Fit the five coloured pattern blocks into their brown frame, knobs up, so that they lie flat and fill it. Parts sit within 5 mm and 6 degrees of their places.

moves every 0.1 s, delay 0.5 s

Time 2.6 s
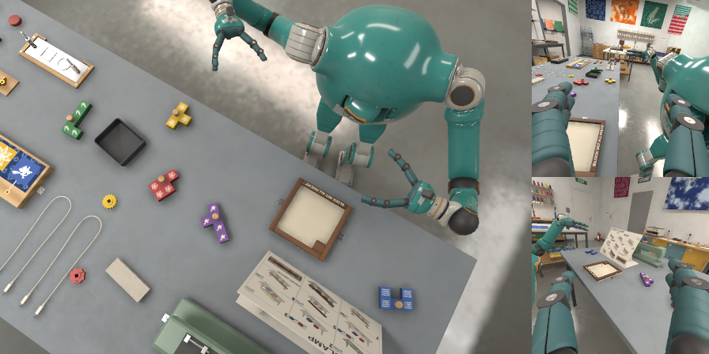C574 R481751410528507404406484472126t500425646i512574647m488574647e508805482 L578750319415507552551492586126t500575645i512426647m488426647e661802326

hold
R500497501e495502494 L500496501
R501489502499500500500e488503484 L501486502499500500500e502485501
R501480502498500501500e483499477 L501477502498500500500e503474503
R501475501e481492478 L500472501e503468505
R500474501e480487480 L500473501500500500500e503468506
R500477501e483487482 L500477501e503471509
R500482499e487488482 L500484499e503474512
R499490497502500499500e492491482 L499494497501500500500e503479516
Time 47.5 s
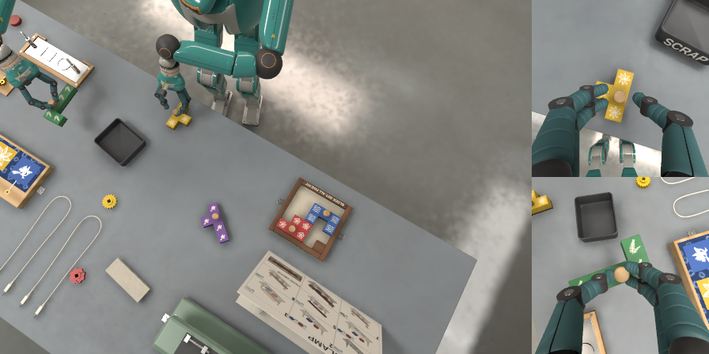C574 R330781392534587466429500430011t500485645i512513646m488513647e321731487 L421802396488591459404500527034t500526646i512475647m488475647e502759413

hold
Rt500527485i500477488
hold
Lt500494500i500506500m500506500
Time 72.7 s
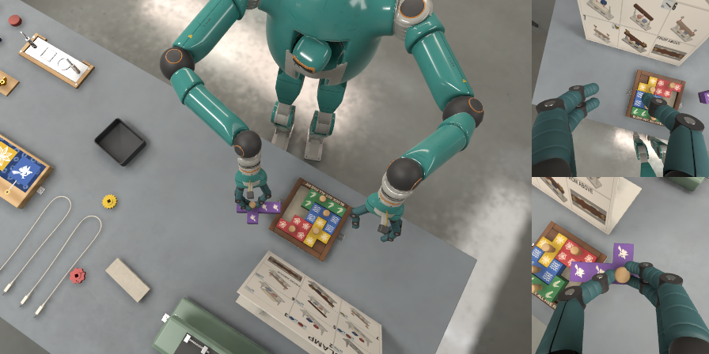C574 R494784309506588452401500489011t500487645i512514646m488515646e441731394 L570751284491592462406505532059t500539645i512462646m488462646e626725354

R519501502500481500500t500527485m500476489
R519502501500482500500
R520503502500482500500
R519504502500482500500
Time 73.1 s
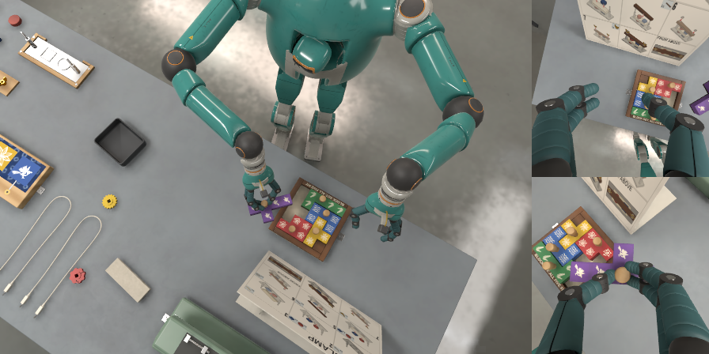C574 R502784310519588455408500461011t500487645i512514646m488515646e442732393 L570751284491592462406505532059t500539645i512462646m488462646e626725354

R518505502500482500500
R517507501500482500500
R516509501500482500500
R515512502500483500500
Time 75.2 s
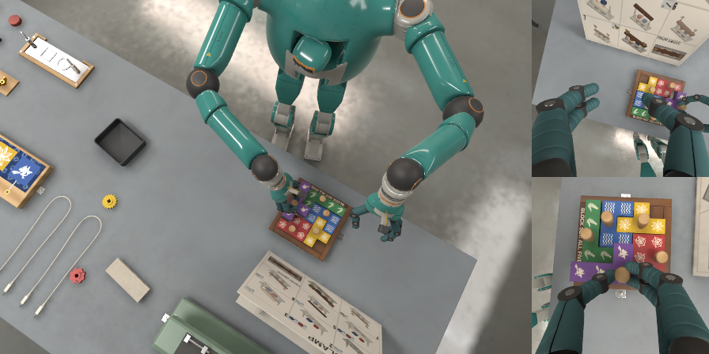C574 R525800314540590481458499409011t500487645i512514646m488515646e457744386 L570751285491592462406505532059t500539645i512462646m488462646e626725354

R500502500
R500506500
R500509500
R500510500
R500510500
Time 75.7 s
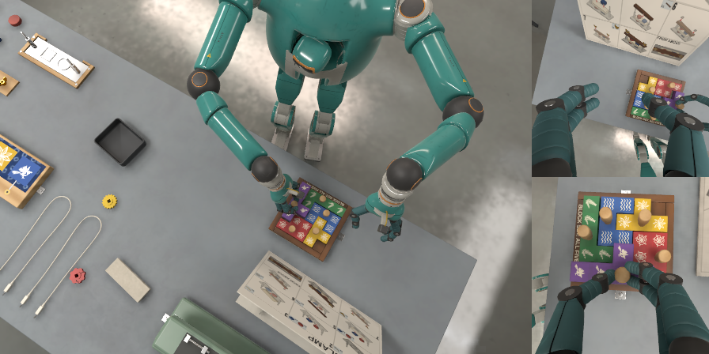C574 R525802314540590481458499409011t500487645i512514646m488515646e457745386 L570751285491592462406505532059t500539645i512462646m488462646e626725354

R500510500
R500508500
R500504500t500527486m500475488
hold
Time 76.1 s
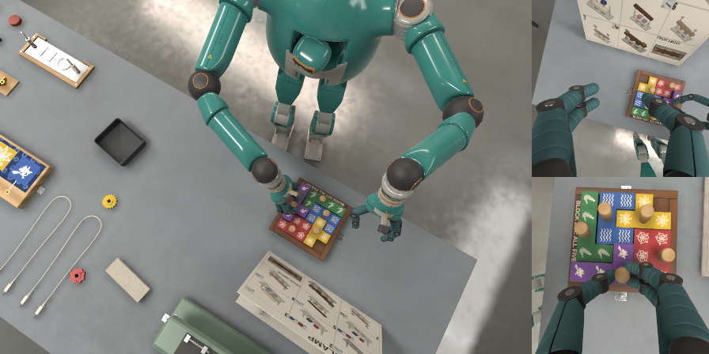C574 R525804314540590481458499409011t500487645i512514646m488515646e457746386 L570751285491592462406505532059t500539645i512462646m488462646e626725354

hold
R500501500t500521490i500482492m500481491
Rt500507497i500494498m500493498
Rt500499500i500501500m500501500
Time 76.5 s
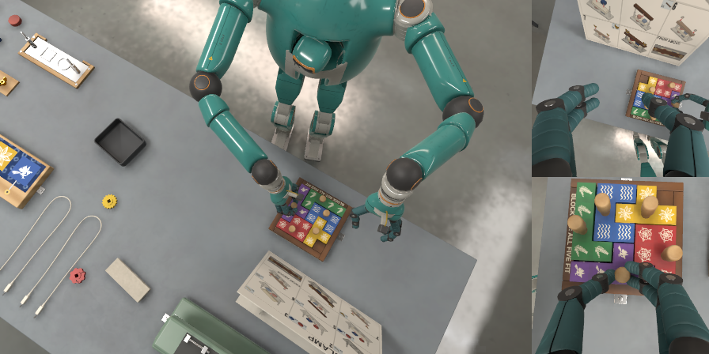C574 R525809314540590481458499409011t500487645i512514646m488515646e458748386 L570751285491592462406505532059t500539645i512462646m488462646e626725354

Rt500498500i500502500m500502500
Rt500497500i500503500m500503500
Rt500497500i500504500m500504500
Rt500492500i500507500m500507500
Rt500494500m500508500
Ri500504500m500507500
Rm500503500
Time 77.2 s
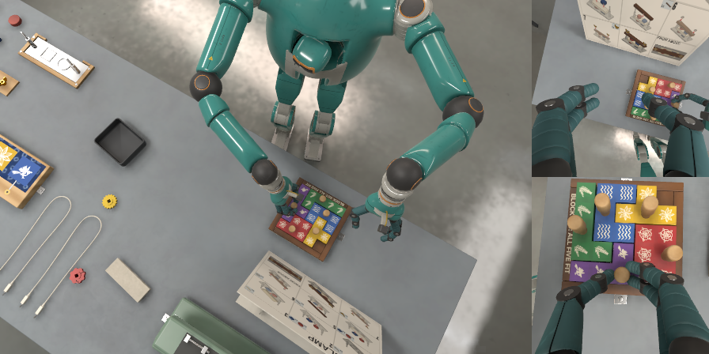C574 R525809314540590480458499409014t500484645i512515646m488516646e458748387 L570751285491592462406505532059t500539645i512462646m488462646e626725354

Rm500499500
Rm500497500
hold
hold
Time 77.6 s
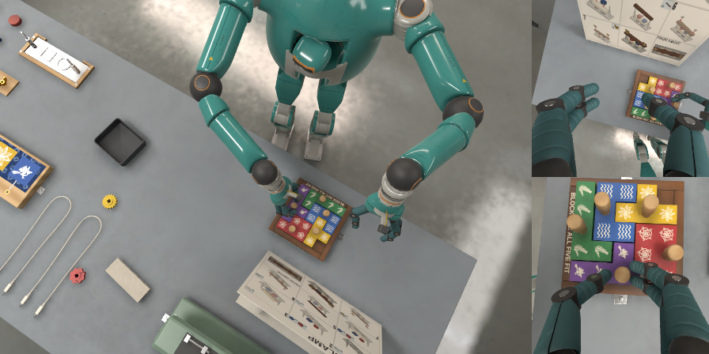C574 R525809314540590481458499409027t500478645i512522646m488522646e458749387 L570751285491592462406505532059t500539645i512462646m488462646e626725354

R500485500t500490500i500509500m500509500
R500468501t500484500i500515500m500515500
R498455504t500486500
R495452510500499500500
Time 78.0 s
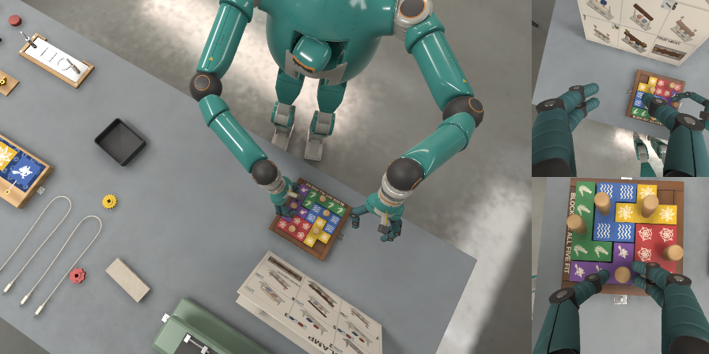C574 R525809314540590481458499409030t500476645i512523646m488524646e458749387 L570751285491592462406505532059t500539645i512462646m488462646e626725354

R490454521
R485462532
R483469536
R484475534
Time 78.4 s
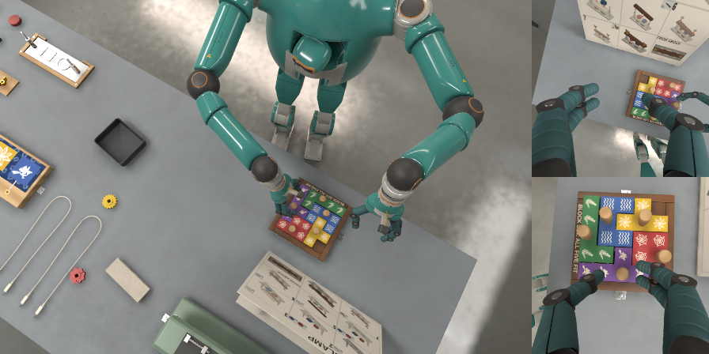C574 R525800314540590480458499409049t500466645i512532647m488532646e457745386 L570751284491592462406505532059t500539645i512462646m488462646e626725354

R487483529
R490489522
R494495512
hold
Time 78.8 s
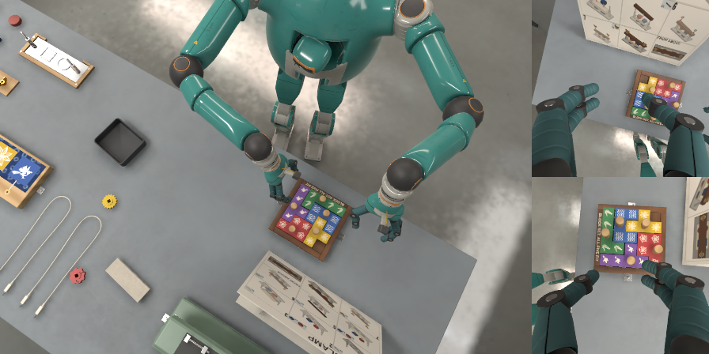C574 R519781325540590480458498409059t500461645i512538646m488538646e446735390 L570751284491592462406505532059t500539645i512462646m488462646e626725354

R500500500
hold
hold
hold
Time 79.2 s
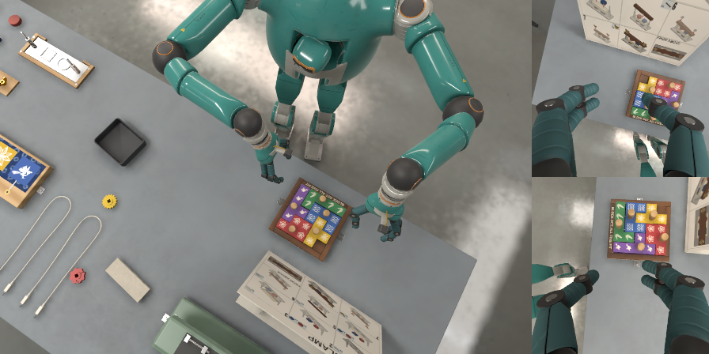C574 R514774336540590480458498409059t500461645i512538646m488538646e436730398 L570751285491592462406505532059t500539645i512462646m488462646e626725354

hold
hold
hold
hold
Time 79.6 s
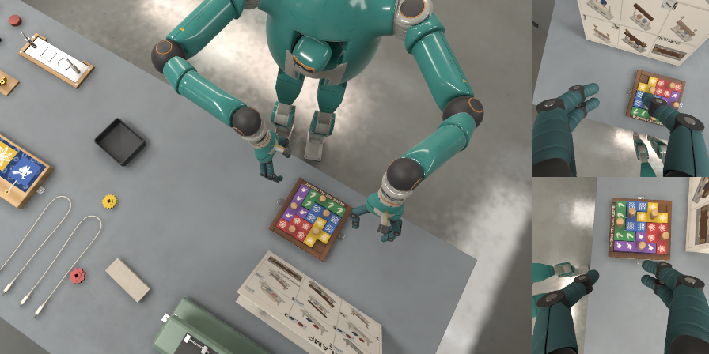C574 R513774337540590481458499409059t500461645i512538646m488538646e435730399 L570751284491592462406505532059t500539645i512462646m488462646e626725354

hold
hold
hold
hold
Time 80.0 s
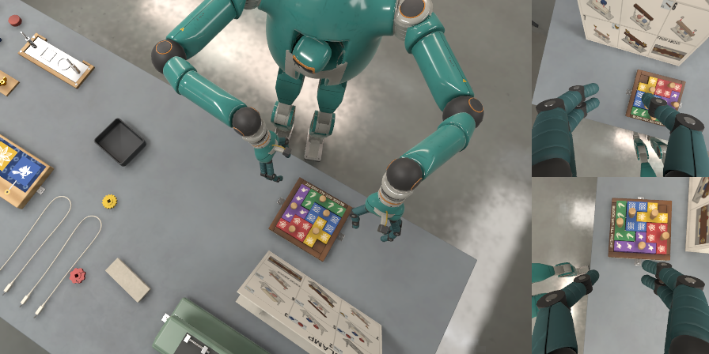C574 R513774337540590481458499409059t500461645i512538646m488538646e435730399 L570751285491592462406505532059t500539645i512462646m488462646e626725354

done
